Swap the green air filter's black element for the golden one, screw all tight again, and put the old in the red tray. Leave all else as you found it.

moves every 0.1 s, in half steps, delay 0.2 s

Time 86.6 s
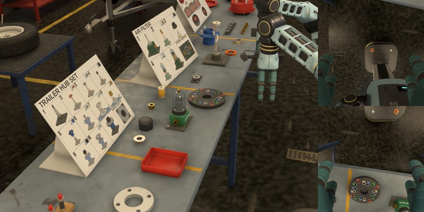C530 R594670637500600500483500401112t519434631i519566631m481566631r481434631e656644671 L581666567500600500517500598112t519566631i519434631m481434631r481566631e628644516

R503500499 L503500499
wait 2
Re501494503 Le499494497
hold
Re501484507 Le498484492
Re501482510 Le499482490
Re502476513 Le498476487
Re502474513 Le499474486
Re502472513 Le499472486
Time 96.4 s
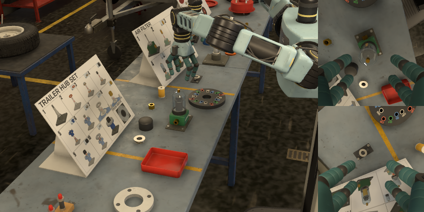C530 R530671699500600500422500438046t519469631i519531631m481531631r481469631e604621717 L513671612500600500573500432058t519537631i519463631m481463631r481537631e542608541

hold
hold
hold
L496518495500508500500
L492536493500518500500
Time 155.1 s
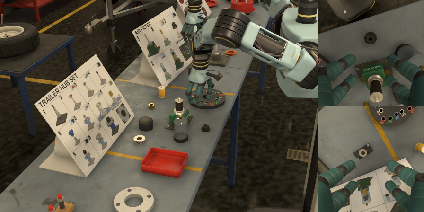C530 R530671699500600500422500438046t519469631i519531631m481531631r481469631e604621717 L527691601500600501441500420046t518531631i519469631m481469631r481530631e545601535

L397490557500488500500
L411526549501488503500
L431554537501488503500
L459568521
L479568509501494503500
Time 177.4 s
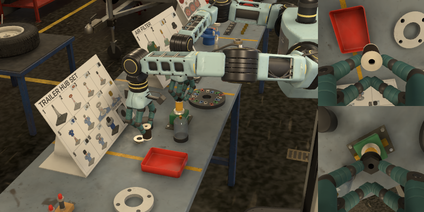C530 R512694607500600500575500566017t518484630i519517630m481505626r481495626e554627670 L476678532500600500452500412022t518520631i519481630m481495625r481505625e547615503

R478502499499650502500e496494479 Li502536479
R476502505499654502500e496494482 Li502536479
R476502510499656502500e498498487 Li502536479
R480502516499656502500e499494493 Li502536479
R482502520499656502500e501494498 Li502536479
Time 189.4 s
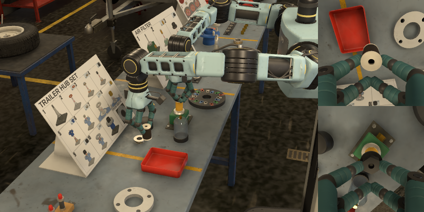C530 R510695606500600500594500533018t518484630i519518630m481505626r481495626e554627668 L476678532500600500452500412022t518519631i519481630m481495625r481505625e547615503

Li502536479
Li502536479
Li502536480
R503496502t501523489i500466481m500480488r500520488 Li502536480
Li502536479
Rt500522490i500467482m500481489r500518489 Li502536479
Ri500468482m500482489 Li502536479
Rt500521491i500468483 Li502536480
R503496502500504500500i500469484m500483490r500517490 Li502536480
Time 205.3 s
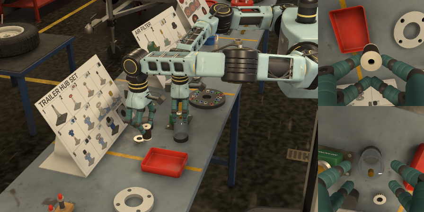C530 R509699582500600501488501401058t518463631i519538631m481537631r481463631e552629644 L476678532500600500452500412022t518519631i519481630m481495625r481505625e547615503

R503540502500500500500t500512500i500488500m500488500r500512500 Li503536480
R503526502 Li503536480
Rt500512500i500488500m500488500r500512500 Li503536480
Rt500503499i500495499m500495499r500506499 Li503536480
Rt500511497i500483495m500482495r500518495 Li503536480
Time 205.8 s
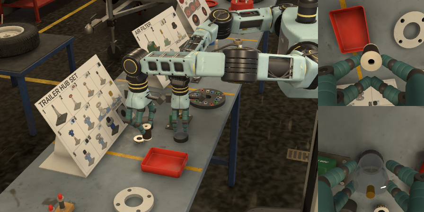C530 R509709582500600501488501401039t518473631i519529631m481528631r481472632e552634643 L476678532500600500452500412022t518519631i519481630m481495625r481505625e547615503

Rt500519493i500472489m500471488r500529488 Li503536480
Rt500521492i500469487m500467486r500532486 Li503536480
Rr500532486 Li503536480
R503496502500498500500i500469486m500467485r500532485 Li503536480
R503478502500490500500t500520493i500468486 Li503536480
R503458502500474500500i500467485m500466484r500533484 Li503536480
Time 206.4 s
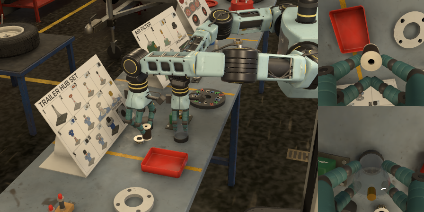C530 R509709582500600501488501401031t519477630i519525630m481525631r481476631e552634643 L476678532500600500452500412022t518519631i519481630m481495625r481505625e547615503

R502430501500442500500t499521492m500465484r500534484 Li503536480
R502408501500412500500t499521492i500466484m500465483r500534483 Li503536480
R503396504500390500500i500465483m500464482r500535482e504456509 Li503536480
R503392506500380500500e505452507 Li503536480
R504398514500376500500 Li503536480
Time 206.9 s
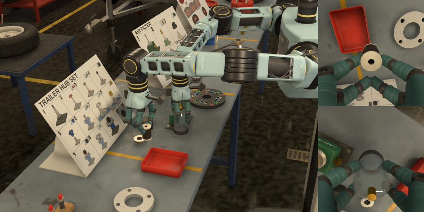C530 R509698581500600500522500402031t519477630i519524630m481525630r481476631e552631644 L476678532500600500452500412022t518519631i519481630m481495625r481505625e547615503

R503408523500374500500 Li503536480
R501424539500374500500 Li503536480
R501440556501374498500e504480546 Li503536480
R500458573501374498500e503486557 Li503536480
R501472588501374498500e505492569 Li503536480
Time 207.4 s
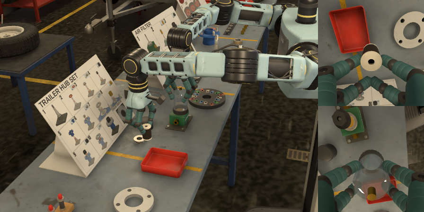C530 R509679585499600500589500454031t519477630i519524630m481525630r481476630e552622649 L476678532500600500452500412022t518519631i519481630m481495625r481505625e547615503

R503486598500374500500e509502583 Li503536480
R502492602500380500500e512508585 Li503536480
R501496592500396500500e514510574 Li503536480
R502498574500418500500e511508554 Li503536480
R501500547502448501500 Li503536480
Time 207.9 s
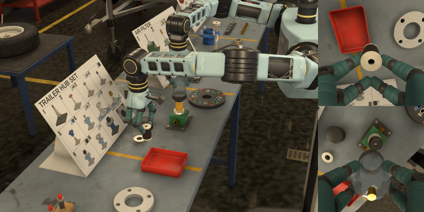C530 R509674603500600499592501539031t519477630i519524630m481525630r481477630e554621664 L476678532500600500452500412022t518519631i519481630m481495625r481505625e547615503

Li503536480
Li503536480
R503498502501498498500 Li503536480
Li503536480
R503498502 Li503536480
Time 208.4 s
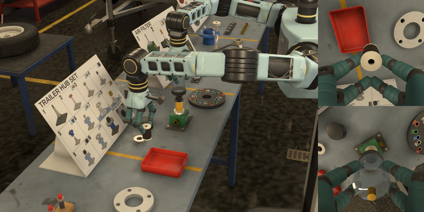C530 R509675611499600500577501564031t519477630i519524630m481525630r481477630e556622672 L476678532500600500452500412022t518519631i519481630m481495625r481505625e547615503

Li503536480
R503502502 Li503536480
R503510502 Li503536480
R503518502 Li503536480
R503522502 Li503536480
R502526501 Li503536480
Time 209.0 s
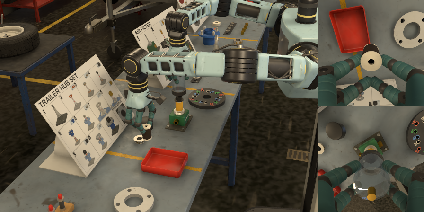C530 R509675611500600500577500564031t519477630i519524630m481525630r481477630e556622672 L476678532500600500452500412022t518519631i519481630m481495625r481505625e547615503

R502530501 Li503536480
R503538502 Li503536480
R503550502 Li503536480
R503562502 Li503536480
R503566502499500502500 Li503536480
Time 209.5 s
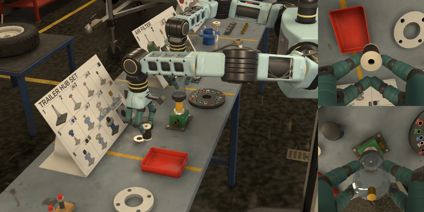C530 R509681611500600500577500564031t519477630i519524630m481525630r481477630e555625672 L476678532500600500452500412022t518519631i519481630m481495625r481505625e547615503

R503560502 Li503536480
R503546502e498518499 Li503536480
R503530502e497512496 Li503536480
R503516502e499502497 Li503536479
Li503536479
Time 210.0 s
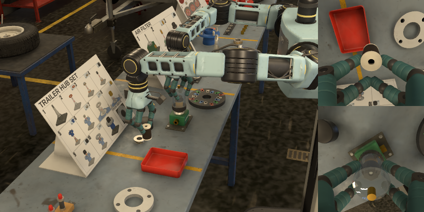C530 R509693611500600500577500564031t519477630i519524630m481525630r481476630e555631672 L476678532500600500452500412022t518519631i519481630m481495625r481505625e547615503

Li503536480
Li503536480
Li503536480
R503500502500504500500i501465483m501464482r501535482 Li503536480
R503500502500528500500i501465483m501464482r501535482 Li503536480
R503500502500558500500i501465483m501464482r501535482 Li503536480
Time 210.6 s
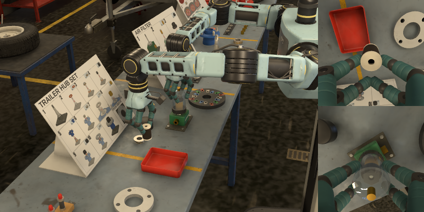C530 R509695611500600500577500564031t519477630i519524630m481525630r481476630e555631672 L476678532500600500452500412022t518519631i519481630m481495625r481505625e547615503

R503500502500592500500i501465483m501464482r501535482 Li503536479
R503500502500616500500i501465483m501464482r501535482e499500497 Li503536479
R503500502500632500500i501465483m501464482r501535482 Li503536480
R503500502500638500500i501465483m501464482r501535482e498494495 Li503536480
R503500502500642500500i501465483m501464482r501535482 Li503536480
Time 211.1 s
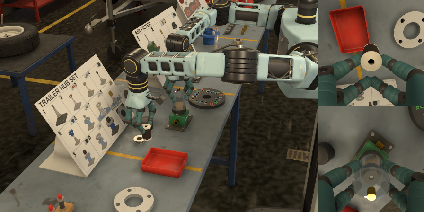C530 R509695611500600500598500517031t519477630i519524630m481525630r481476630e555631672 L476678532500600500452500412022t518519631i519481630m481495625r481505625e547615503

R503500502500642500500i501465483m501464482r501535482 Li503536480
R503500502500642500500i502465483m501464482r502535482e498494495 Li503536480
R503500502500642500500i502465483m502464482r502535482 Li503536480
R502500501500642500500i502465483m502464482r502535482 Li503536479
R502500501500642500500i502465483m502464482r502535482e500492496 Li503536479
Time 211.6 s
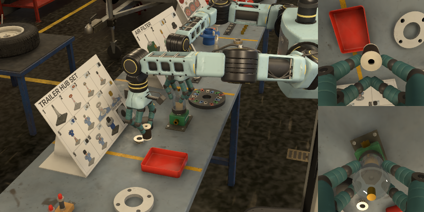C530 R509695611500600500568500427031t519477630i519524630m481525630r481476630e555630672 L476678532500600500452500412022t518519631i519481630m481495625r481505625e547615503

R502500501500642500500i502465483m502464482r502535482 Li503536480
R502500501500640500500i502465483m502464482r502535482 Li503536480
R502500501500640500500i502465483m502464482r502535482e500490496 Li503536480
R502500501500642500500i502465483m502464482r502535482 Li503536480
R502500501500642500500i502465483m502464482r502535482 Li503536479
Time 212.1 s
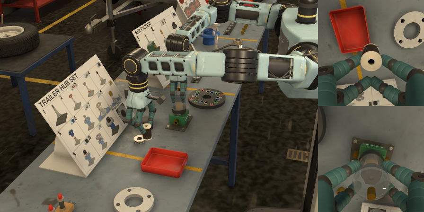C530 R509695611500600500476500403031t519477630i519524630m481525630r481476630e555628671 L476678532500600500452500412022t518519631i519481630m481495625r481505625e547615503

R502500501500642500500i502465483m502464482r502535482 Li503536479
R501500503500642500500i502465483m502464482r502535482e500490496 Li503536480
R501500503500642500500i502465483m502464482r502535482 Li503536480
R501500503500642500500i502465483m502464482r502535482 Li503536480
R501500503500642500500i502465483m502464482r502535482e500492496 Li503536480
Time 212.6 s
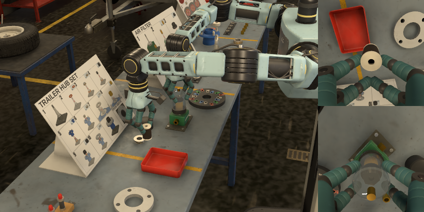C530 R509695611501600500405500468031t519477630i519524630m481525630r481476630e555626671 L476678532500600500452500412022t518519631i519481630m481495625r481505625e547615503

R501500503500642500500i502465483m502464482r502535482 Li503536480
R503500504500640500500i502465483m502464482r502535482 Li503536479
R503500504500640500500i502465483m502464482r502535482e501484494 Li503536479
R503500504500642500500i502465483m502464482r502535482 Li503536480
R503500504502642501500i502465483m502464482r502535482 Li503536480
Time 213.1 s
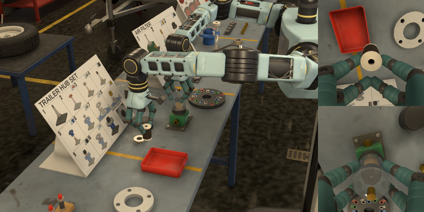C530 R509695611501600500421501562031t519477630i519524630m481525630r481476630e555624670 L476678532500600500452500412022t518519631i519481630m481495625r481505625e547615503

R503500504500638500500i502465483m502464482r502535482 Li503536480
R503500504500622500500i502465483m502464482r502535482e499490493 Li503536480
R503500504500600500500t499516495i502473489m502472489r502528489 Li503536479
R503500502500566500500t500506498i501490497m501490497r501510497 Li503536479
R503498502500536500500t500499500i500501500m500501500r500499500 Li503536480
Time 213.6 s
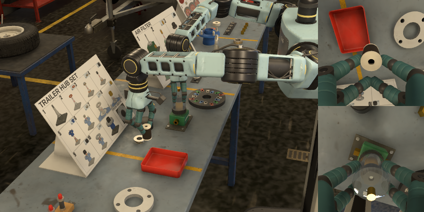C530 R509696611500600500504500600031t519477630i519524630m481525630r481476631e555621669 L476678532500600500452500412022t518519631i519481630m481495625r481505625e547615503

R503498502500510500500t500497500i500503500m500503500r500497500 Li503536480
R503498502500490500500t500496500i500505500m500505500r500496500 Li503536480
R503500502500464500500t500494500i500506500m500506500r500494500 Li503536479
R503500502500438500500t499494501i500506500r500494500 Li503536479
R503500502500406500500t499496501i500503500m500502500r500496500e498510499 Li503536480
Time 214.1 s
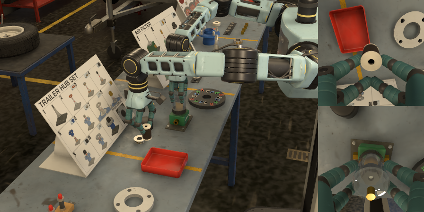C530 R509695611500600500521500598040t519472630i519528630m481529630r481472631e555620669 L476678532500600500452500412022t518519631i519481630m481495625r481505625e547615503

R502498501499384502500t500499501i500501501 Li503536480
R502498501499370502500r500500501 Li503536480
R502498501500364500500e500514504 Li503536480
R503500504500360500500m500500501 Li503536479
R503498502500360500500 Li503536479
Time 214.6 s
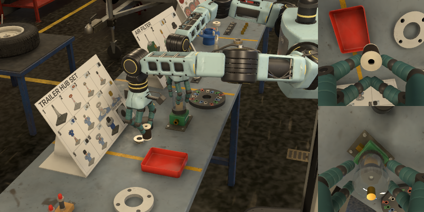C530 R509695611500600500453500588048t519468631i519532631m481532630r481467631e555622670 L476678532500600500452500412022t518519631i519481630m481495625r481505625e547615503

R503498502500360500500e499512502 Li503536480
R503500502500360500500 Li503536480
R502500501500360500500 Li503536480
R502500501500360500500e498510499 Li503536479
R502498501500362500500 Li503536479
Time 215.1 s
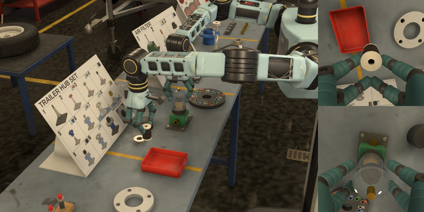C530 R509695611500600500400500509048t519468631i519532631m481532631r481468632e555625671 L476678532500600500452500412022t518519631i519481630m481495625r481505625e547615503

R503498502500362500500 Li503536480
R503500502500360500500e498510499 Li503536480
R503500504500360500500 Li503536480
R502498501500360500500 Li503536480
R502498501500360500500e498512499 Li503536479
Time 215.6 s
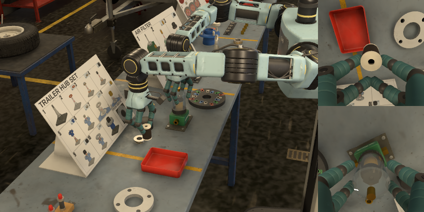C530 R509696611500600500437500422048t519468631i519532631m481532631r481468632e555627671 L476678532500600500452500412022t518519631i519481630m481495625r481505625e547615503

R503498502500360500500 Li503536479
R503500502500360500500e500504500 Li503536480
R503500502500362500500 Li503536480
R502500501500364500500 Li503536480
R502498501500376500500 Li503536479
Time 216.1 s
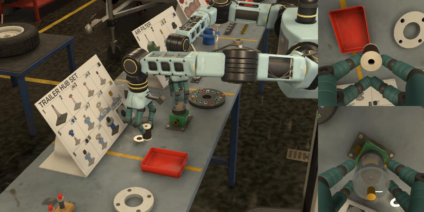C530 R509696611500600500531500405048t519468631i519532631m481532631r481468632e555629672 L476678532500600500452500412022t518519631i519481630m481495625r481505625e547615503

R503498502500396500500t500505500i500495500m500495500r500506500 Li503536479
R503500502500428500500e499502497 Li503536480
R503500502502458501500t500505500i500495500m500495500r500506500 Li503536480
Rt500505500i500494500m500494500r500507500 Li503536480
Rt500505500i500494500m500498500r500502499 Li503536479
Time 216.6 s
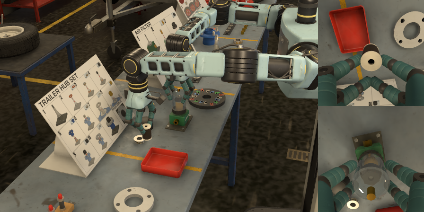C530 R509696611500600500587500451040t519472631i519528631m481528631r481472632e555630672 L476678532500600500452500412022t518519631i519481630m481495625r481505625e547615503

R503498502499498502500t500509497i500485496m500485496r500516495 Li503536479
Rt500518494i500472489m500471489r500530488 Li503536480
Rt499521492i500468486m500467486r500534485 Li503536480
R502498501500500500500t499517494i500471488m500471488r500531487 Li503536480
Rt499513496i500478492m500477492r500525491 Li503536479
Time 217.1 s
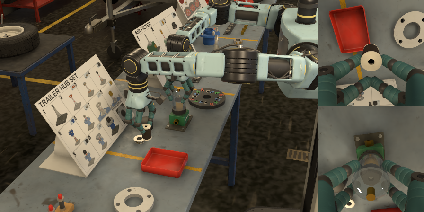C530 R509696611500600500590500456032t519477630i519524631m481525631r481475631e555630672 L476678532500600500452500412022t518519631i519481630m481495625r481505625e547615503

Rt499512496m500478492r500524491 Li503536479
Li503536480
R502498501500514500500 Li503536480
R502498501500542500500 Li503536480
R502498501500576500500 Li503536479
R502498501500606500500t500516495i500474490m500473490r500528489e501494498 Li503536479
R502498501500626500500t500518493i500471487m500470487r500531486 Li503536480
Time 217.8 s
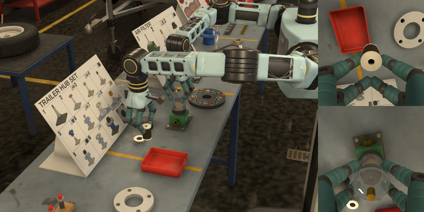C530 R509696611500600500583500445032t519476630i519525631m481525631r481475631e555630672 L476678532500600500452500412022t518519631i519481630m481495625r481505625e547615503

R502498501500636500500t499520492i500468485m500467485r500534484 Li503536480
R502498501500642500500m500468485e500490496 Li503536480
R503496502500644500500t499519493 Li503536479
R502496501500644500500i500468485m500467485 Li503536479
R502498501500642500500 Li503536480
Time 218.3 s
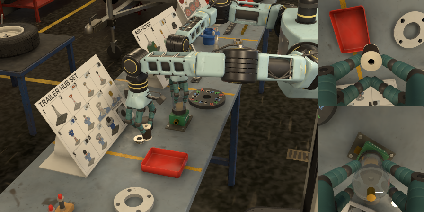C530 R509696611500600500509500400031t519477630i519524631m481524631r481475631e554629671 L476678532500600500452500412022t518519631i519481630m481495625r481505625e547615503

R502498501500642500500e500490496 Li503536480
R503498504500642500500 Li503536480
R503496504500644500500 Li503536479
R503496504500644500500 Li503536479
R503496504500644500500e498490492 Li503536480
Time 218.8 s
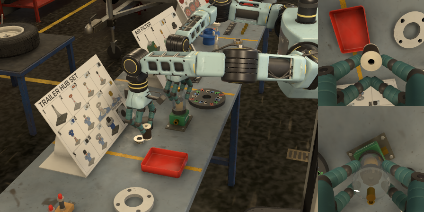C530 R509696611500600500421500439031t520477630i519524631m481524631r481475631e555627671 L476678532500600500452500412022t518519631i519481630m481495625r481505625e547615503

R503498502500644500500 Li503536480
R503498502500642500500 Li503536480
R503498502500642500500e499490493 Li503536479
R503496502500642500500 Li503536479
R503496502500644500500e501484494 Li503536480
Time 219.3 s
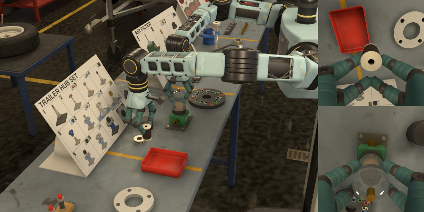C530 R509696611500600500406500535031t520477630i519524631m481524631r481475631e555625670 L476678532500600500452500412022t518519631i519481630m481495625r481505625e547615503

R503498502500644500500 Li503536480
R503498502499644502500 Li503536480
R503498502499632502500e501486494 Li503536479
R503496502500612500500 Li503536479
R503496502500582500500t499510497i500483494m500483494r500518494 Li503536480
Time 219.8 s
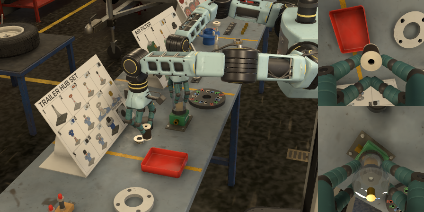C530 R509696611500600500479500598031t520477630i519524631m481524631r481475631e555622670 L476678532500600500452500412022t518519631i519481630m481495625r481505625e547615503

R503496502500550500500t500501500i500499500m500501500r500501500 Li503536480
Rt500498500i500502500m500502500r500498500 Li503536480
R503498502500502500500t500496500i500504500m500504500r500496500 Li503536479
R503498502500478500500t500494500i500506500m500505500r500494500 Li503536479
R503498502500450500500t499493501i500506500m500506500r500494500 Li503536480
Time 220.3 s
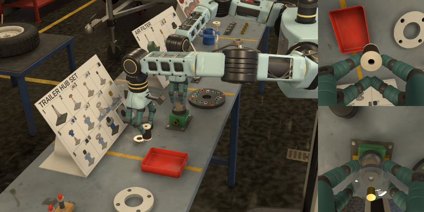C530 R509696611500600500525500597036t520475630i519527631m481527631r481473631e555620669 L476678532500600500452500412022t518519631i519481630m481495625r481505625e547615503

R503498502500420500500t499495501i500504500m500504500r500497500 Li503536480
R501500503500394500500t499498500i500501500m500502500e499512502 Li503536480
R501500503500376500500 Li503536479
R501500503500366500500 Li503536479
R503498502500362500500e500512504 Li503536480
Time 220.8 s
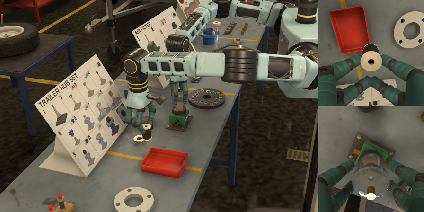C530 R509696611500600500479500598048t519468631i519532631m481532631r481468631e555622669 L476678532500600500452500412022t518519631i519481630m481495625r481505625e547615503

R503498502498360499500 Li503536480
R503498502500360500500 Li503536480
R503500502500360500500e499512502 Li503536479
R502500501500360500500 Li503536479
R502500501500360500500 Li503536480
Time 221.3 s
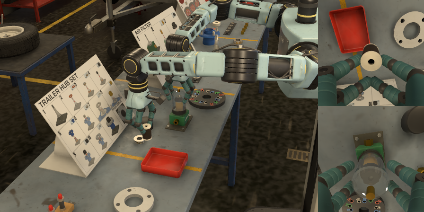C530 R509696611500600500407500537048t518468631i519532631m481532631r481468631e555625670 L476678532500600500452500412022t518519631i519481630m481495625r481505625e547615503

R502498501498362499500e498510499 Li503536480
R503498502498362499500 Li503536480
R503498502500360500500 Li504536479
R503500502500360500500e498510499 Li504536479
R502500501500360500500 Li504536480
